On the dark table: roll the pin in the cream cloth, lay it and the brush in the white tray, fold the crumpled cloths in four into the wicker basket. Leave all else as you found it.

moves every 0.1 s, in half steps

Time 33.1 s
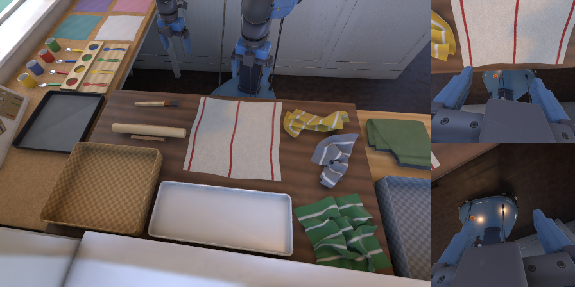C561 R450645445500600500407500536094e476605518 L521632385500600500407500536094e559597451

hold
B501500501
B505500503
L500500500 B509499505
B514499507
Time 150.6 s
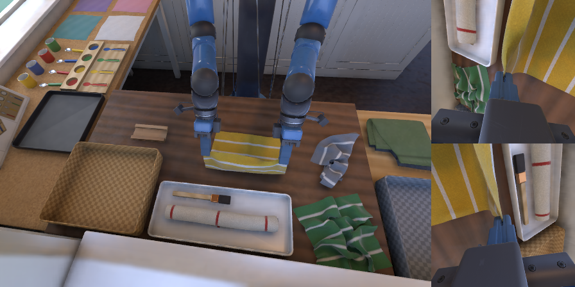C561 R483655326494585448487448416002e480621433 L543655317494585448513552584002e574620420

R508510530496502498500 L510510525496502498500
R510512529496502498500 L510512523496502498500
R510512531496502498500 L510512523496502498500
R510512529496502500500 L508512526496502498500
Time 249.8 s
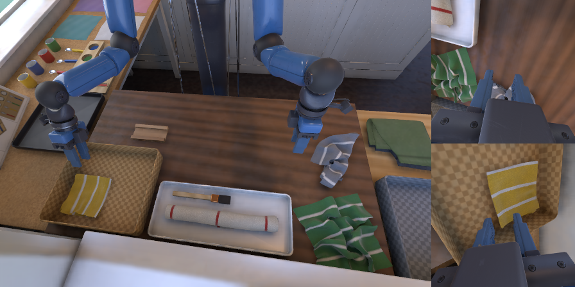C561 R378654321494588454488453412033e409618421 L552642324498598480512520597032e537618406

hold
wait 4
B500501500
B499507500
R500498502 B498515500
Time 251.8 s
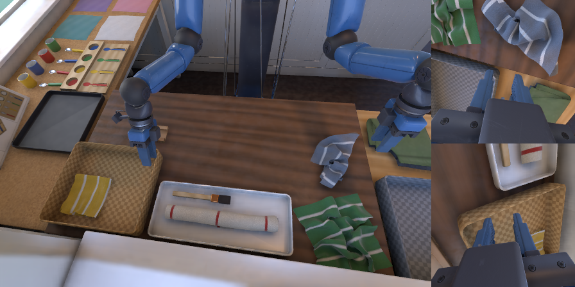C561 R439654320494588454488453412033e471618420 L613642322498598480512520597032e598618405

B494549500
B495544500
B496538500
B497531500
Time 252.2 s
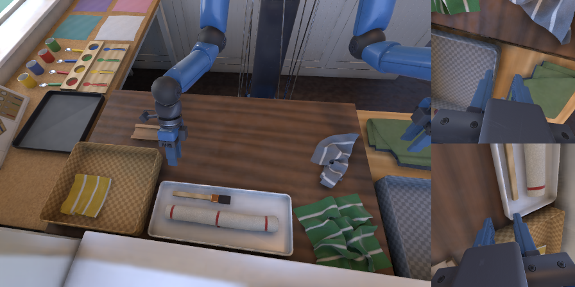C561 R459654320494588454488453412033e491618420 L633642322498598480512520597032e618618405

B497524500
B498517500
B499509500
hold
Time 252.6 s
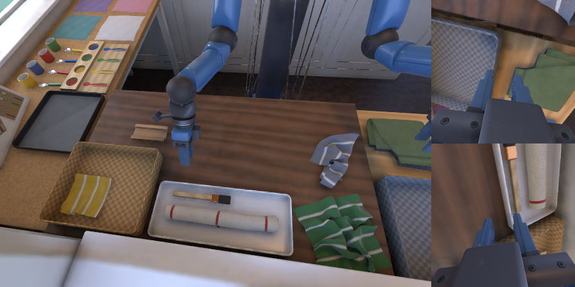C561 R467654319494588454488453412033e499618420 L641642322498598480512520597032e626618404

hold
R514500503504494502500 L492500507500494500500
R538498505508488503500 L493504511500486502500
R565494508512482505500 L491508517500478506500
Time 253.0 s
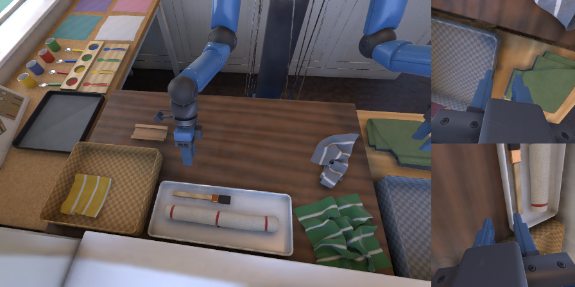C561 R470654320495590456492456411033e500618419 L639642323499598480507520598032e625619406

R581490511517476507500 L490510523502472506500
R587492512518474507500 L486510525502468506500
R585494512517474507500 L484512525500468506500
R581494513517472507500 L482510523500468506500
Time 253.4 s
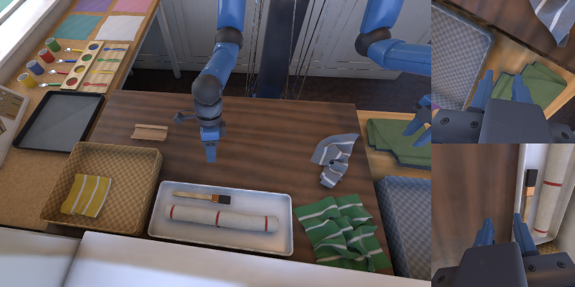C561 R489652322497594467512468406033e505618418 L637645328499598480483519597032e624621411

R583494512518472507500 L482510525502468506500
R585498510514474505500 L484510525502470506500
R589506510512474503500 L486512523500470506500
R589508510510472501500 L486510523500468506500
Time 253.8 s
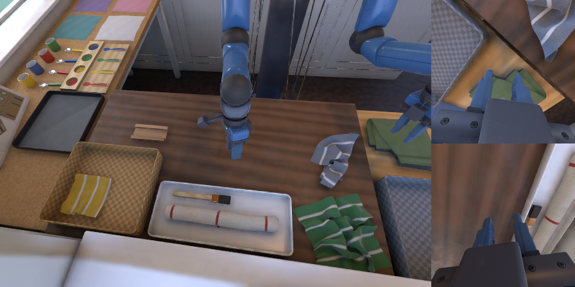C561 R508652325498597477532479408033e510617415 L633647333499598481460517590032e622623417

R587506510510472501500 L484510525502468506500
R585506510510474501500 L484510525502470506500
R585506510510474501500 L484510523500470506500
R587506510510472501500 L484510523501470508500
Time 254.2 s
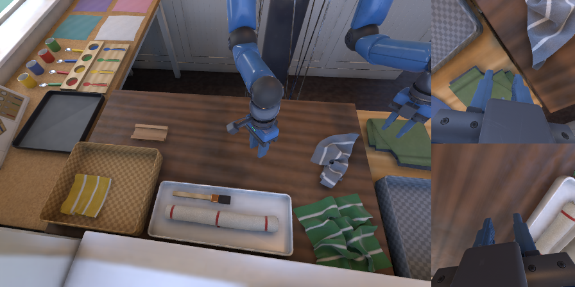C561 R527654327501599485551487415033e516616413 L629650339499598481439514578032e620624422

R587506510510472501500 L484510523501470508500
R587506510510472501500 L484510525502468506500
R585506510510474501500 L484510525502468506500
R585504510510474501500 L484510523502470506500
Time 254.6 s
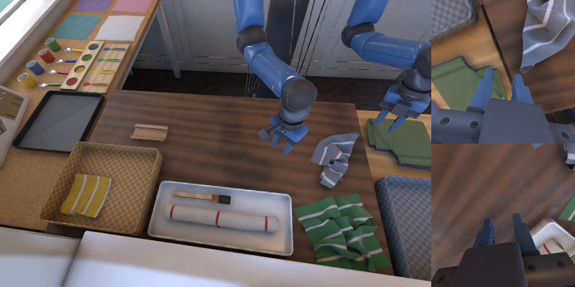C561 R546656329501600493568494427033e524613409 L626652344499598482421510561032e619625428

R585506510510474501500 L484512523502470506500
R585512508508474501500 L486512523502470506500
R583518506506476502500 L487512519502468506500
R578528503504482502500 L489514517504468504500
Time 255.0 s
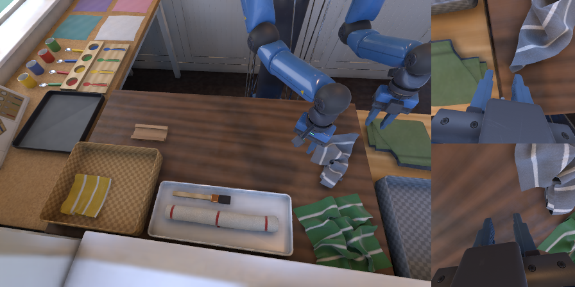C561 R564658331500600500581500441033e533608404 L623655349499599484409505541032e619625433

R574536499500486500500 L491516515506470502500
R560532498500488498500 L491516513506470504500
R542522499500492498500 L491514513506470504500
R520510499498496498500 L489514513506470504500
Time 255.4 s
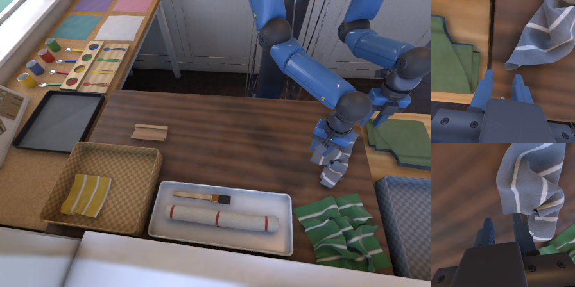C561 R578665331500600501586500449033e540604401 L621658352500599488402502518032e618625434

L489516513506468504500
L491516515506468504500
R500498502500500500500 L491514515506470502500
L493512511506476502500
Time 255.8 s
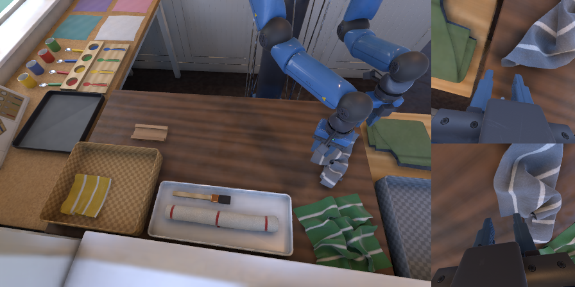C561 R578665331500600500586500450033e540604401 L618662355500600493400500494032e618625436

R500500500 L494510506504484502500
L496504502502492502500
L498500502
hold
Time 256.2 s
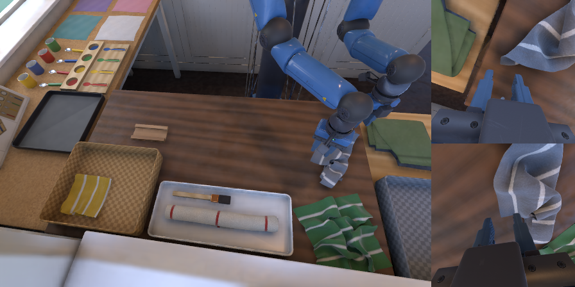C561 R578666331500600500586500450033e540604401 L618663355500600495401499487032e618625436

hold
hold
hold
R502500500
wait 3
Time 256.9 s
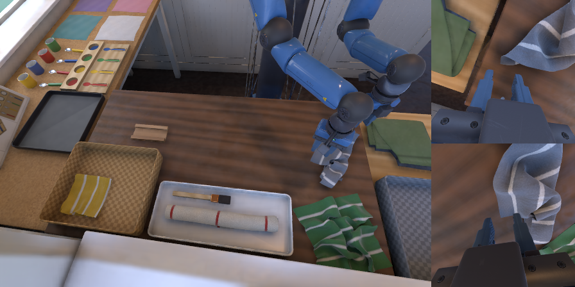C561 R579666331500600500586500450033e540604401 L618663355500600495401499487032e618625436

R502504498500500500497 L500506498500500500497
R502508496500502500500 L500512498502500500500
R502514494500504500500 L500520496504502500500
R500518494500504500500 L500526494
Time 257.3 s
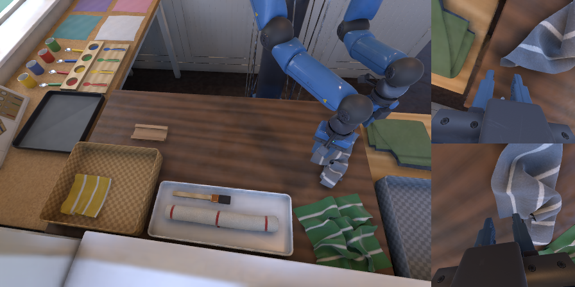C561 R579667330500600500586500448030e540603400 L618666355500600496401499487029e618625435

R500520494500504500500 L500526494504502500500
R500520496500504500500 L500526496504504500500
R502520494500504500500 L500526496504504500500
R502520494500504500500 L500526496
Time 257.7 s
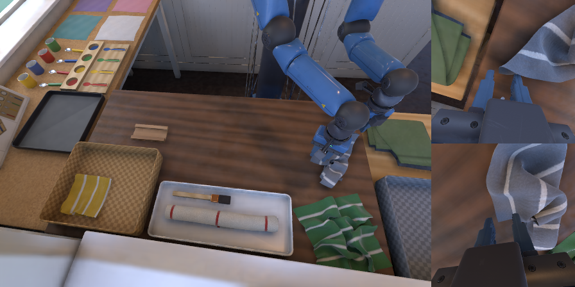C561 R579672329500600500584500446030e541601398 L618672354500600499401500490029e618625433

R500522496 L500528496
R500526500 L500528498
R500522500 L500522502
R500514500 L500514502
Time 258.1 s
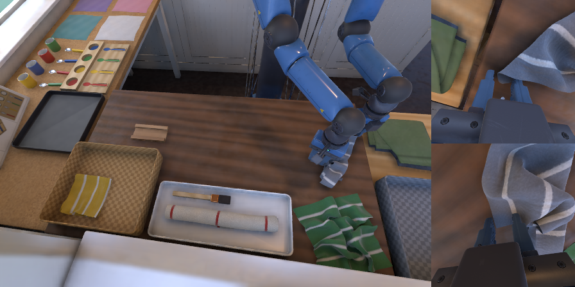C561 R579677328500600500583500445030e542599396 L618677353500600500401500490029e618625433

R500506500
hold
hold
L500500500
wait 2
R500502502 L500502500
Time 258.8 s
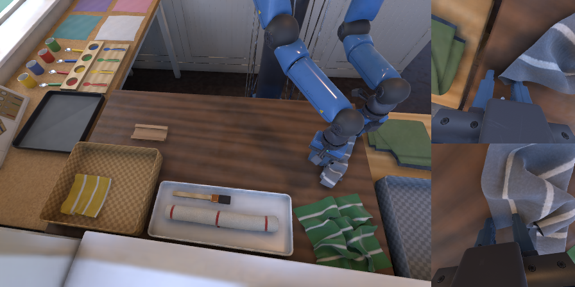C561 R579678328500600500583500445030e542599396 L618678353500600500401500490029e618625433

R500504500 L500504500
R500506500 L500504500
R500504500 L500504500502500500500
R500504500
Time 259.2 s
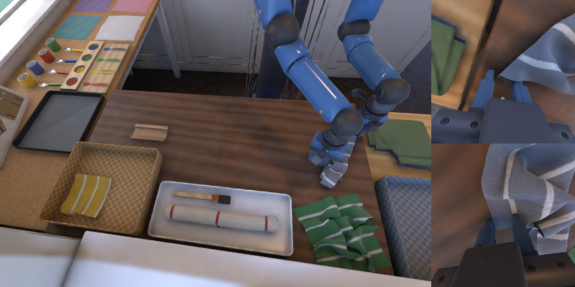C561 R579679328500600500583500445030e542598396 L618679353500600500401500490029e618625433

hold
R500506500 L500506500
hold
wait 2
R500506500500500500497 L500504500500500500497
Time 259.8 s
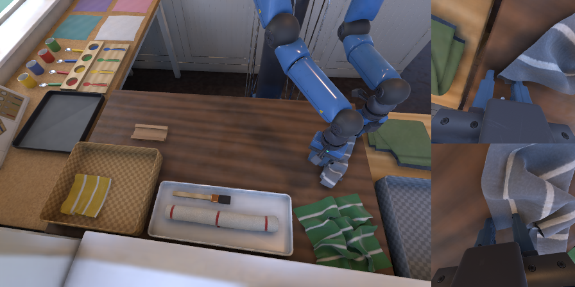C561 R579679328500600500583500445030e542598395 L618679353500600500401500490029e618625433

hold
R500504502
L500506500
R500504500500500500497
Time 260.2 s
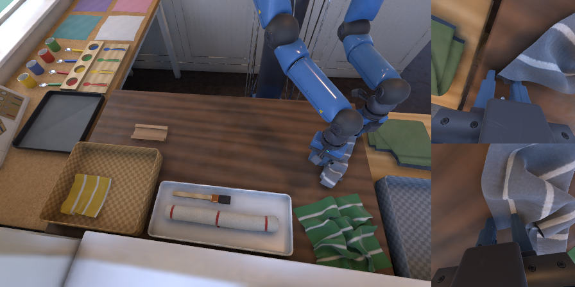C561 R579679328500600500583500445027e542598396 L617679353499600500401499490026e618625433

R500506500 L502504500
R500506500500500500497 L500504500502500498496
R502504500
R502504498502500500497 L498504500500500500497
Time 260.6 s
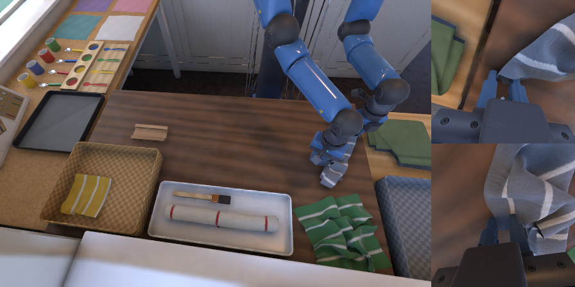C561 R579679328500600500583500445022e542598396 L617679353500600500401500490022e618625433

R502504498 L496504500
R502504498500500500497 L496504500500500500497
R504504498 L496504500
R504504498500500500496 L496506500502500500497
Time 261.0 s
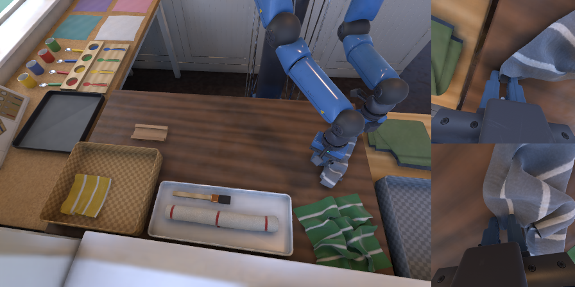C561 R580679328500600500584500445017e543597395 L617679353500600499401500490016e618625433

R504504498 L496506500
R504504498500500500495 L496506500502500500494
R504506498 L496506500
R504504496500500500497 L496506500500500500497
